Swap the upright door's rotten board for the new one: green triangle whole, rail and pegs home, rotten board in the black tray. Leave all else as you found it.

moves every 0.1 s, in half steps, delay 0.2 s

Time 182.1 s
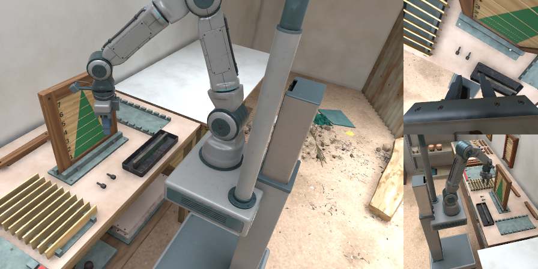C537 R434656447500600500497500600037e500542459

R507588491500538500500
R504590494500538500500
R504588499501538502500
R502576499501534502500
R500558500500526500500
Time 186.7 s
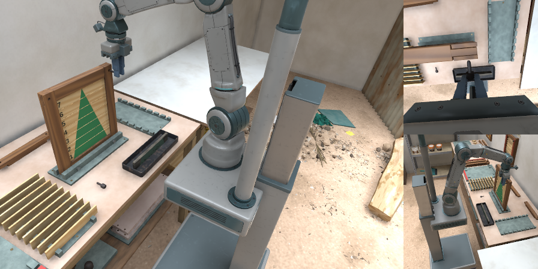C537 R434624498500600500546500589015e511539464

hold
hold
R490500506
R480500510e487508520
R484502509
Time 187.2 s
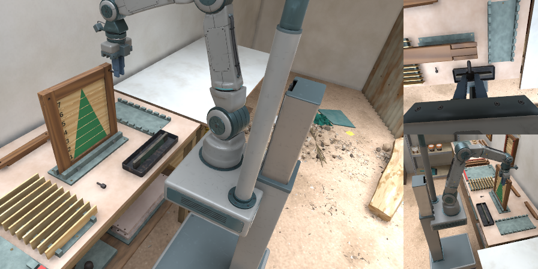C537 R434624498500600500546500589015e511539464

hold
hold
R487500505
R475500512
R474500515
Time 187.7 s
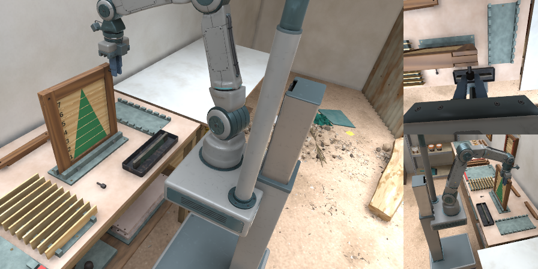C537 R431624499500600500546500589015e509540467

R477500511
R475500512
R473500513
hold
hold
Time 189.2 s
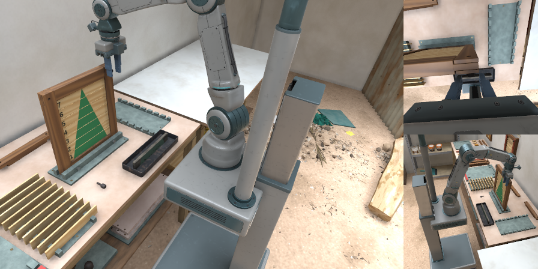C537 R430625499502600499546500589036e506542469

R522552416
R503560415
R489566414
R487566413
R487564413
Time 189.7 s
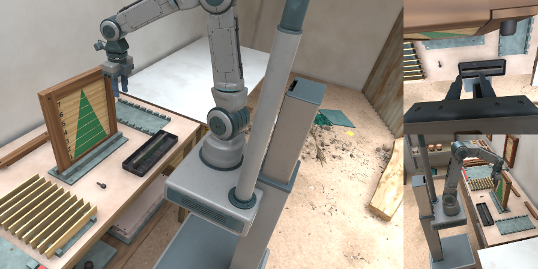C537 R437638476501600500546500589036e512538459

R487564413
R488566415
R488566415501500502500
R488564415
R488566415
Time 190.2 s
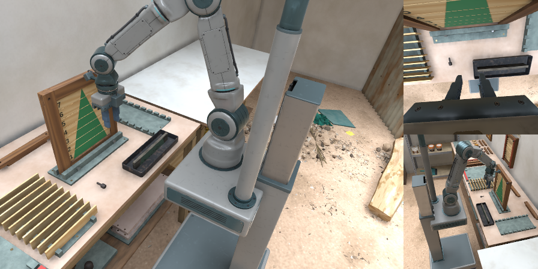C537 R433655454501600500546499589036e501542459

R488572421499500503500
R490580431
R493590449
R494596464
R497588482
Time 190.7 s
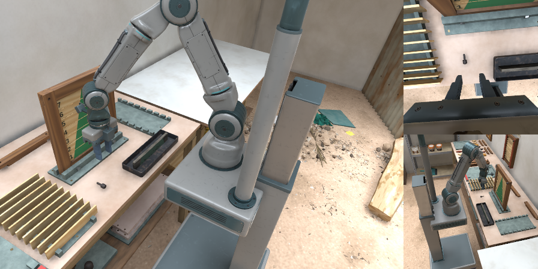C537 R430676434500600500546500589036e483550454

R500568494e452536493
R502536499
R501512502
hold
hold
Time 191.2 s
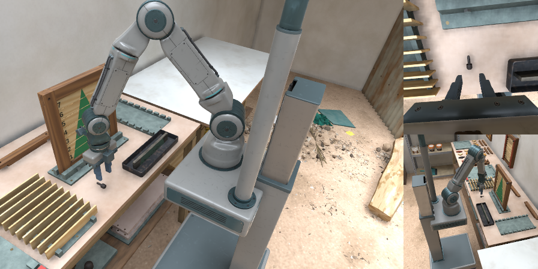C537 R430691432500600500546500589036e473558452

R501526497
R502554495
R500568496
R499562498
R502546499
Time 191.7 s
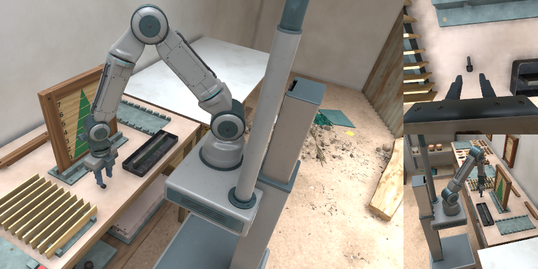C537 R430700431500600500546500589036e467563450

R500530500
R500514500
hold
hold
R500498500500498500464
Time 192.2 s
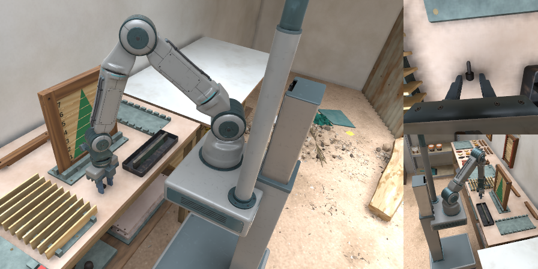C537 R430707431500600500546500589036e462568447

hold
hold
R500500500
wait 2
R500464500
R496428501
R491400504
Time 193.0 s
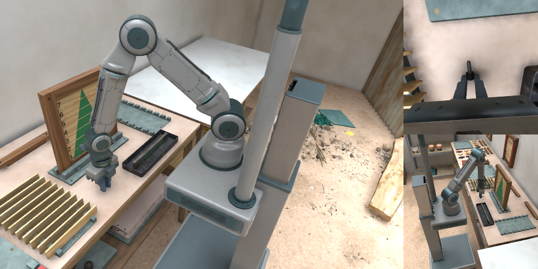C537 R430706431500600500545500589015e464566448

R481394506
R472390505
R468390506e553460524
R464390506500502500500e548466518
R464392506e545472510
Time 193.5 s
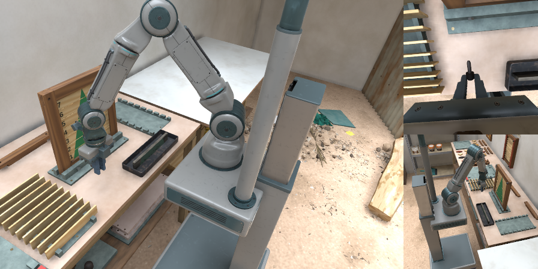C537 R426680432500600500546500589015e479553455

R465392505
R465392505
R464392508
R462392508
R462392508
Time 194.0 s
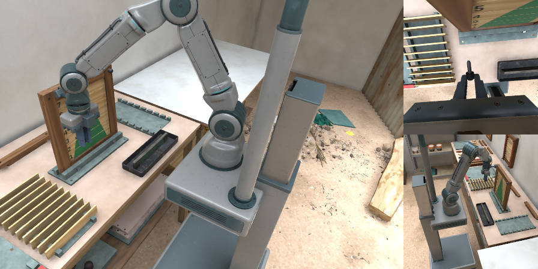C537 R416651434500600500546500589015e489546456

R461398509
R454424514
R452454519
R467482515
hold
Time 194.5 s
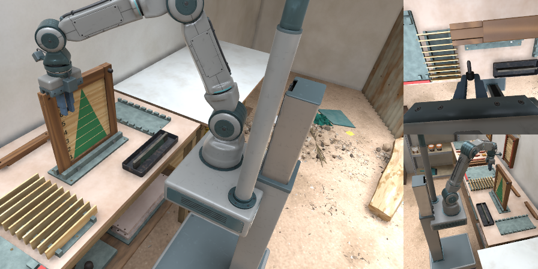C537 R406626437500600500546500589015e488547456

hold
hold
R488500507
R480500510
R484502509
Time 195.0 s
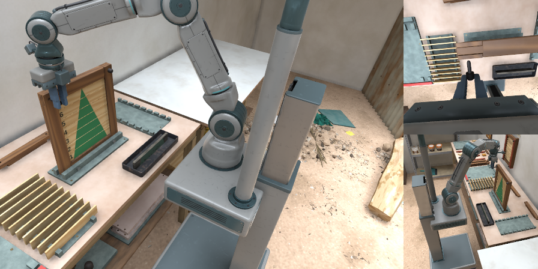C537 R403625438500600500546500589015e487548456

hold
hold
R488498507
R475500512
R473500513
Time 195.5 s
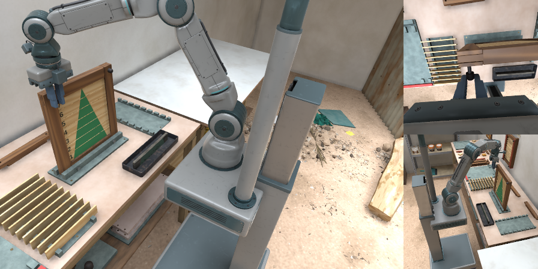C537 R400625440500600500546500589015e484550457

R477500511
R475500512
R471502514
R480502510
hold
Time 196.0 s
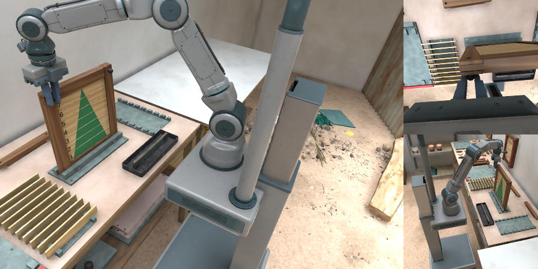C537 R396624442501600499546500589015e480552458

hold
R491500504501500504500
R497500499501500502529
R499500498500500500500
R502500499
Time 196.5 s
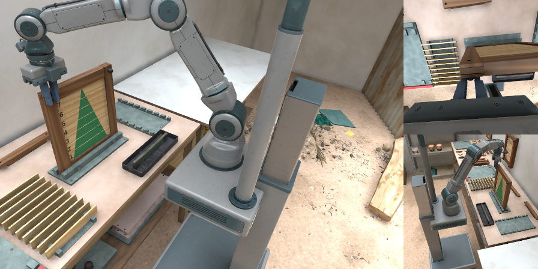C537 R395624442502600499546500589030e480552458

hold
R506498498
R525496486
R550488474500500500516
R565466468
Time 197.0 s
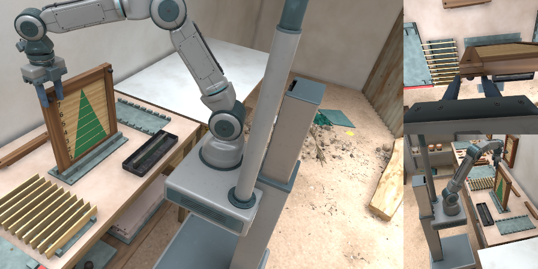C537 R397624441502600499546500589044e482551457

R567444469
R558428473
R551422476500500500500
R539432480
R531450486
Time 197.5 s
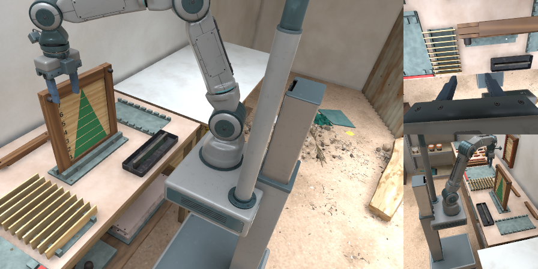C537 R413610433501600499546500589060e497542453

R515474494
R504490499
hold
hold
hold
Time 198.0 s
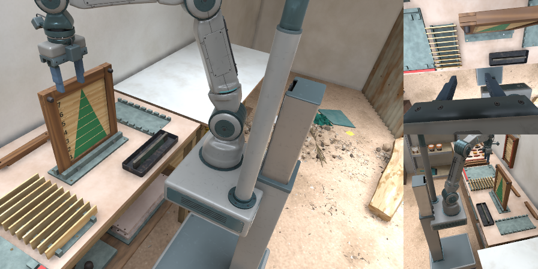C537 R417603431501600499546500589060e502541451

hold
hold
hold
hold
hold
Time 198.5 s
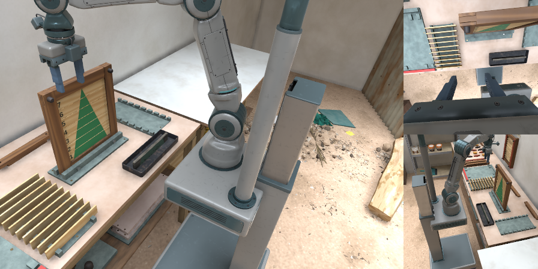C537 R417603431502600499546500589060e501541451

hold
hold
hold
hold
hold
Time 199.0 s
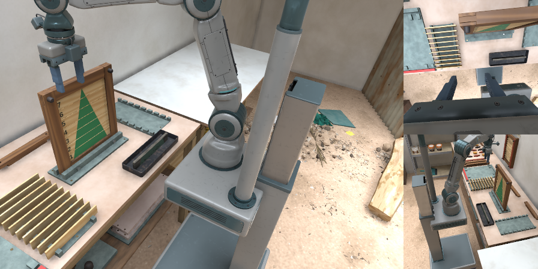C537 R417603431502600499546500589060e501541451

done
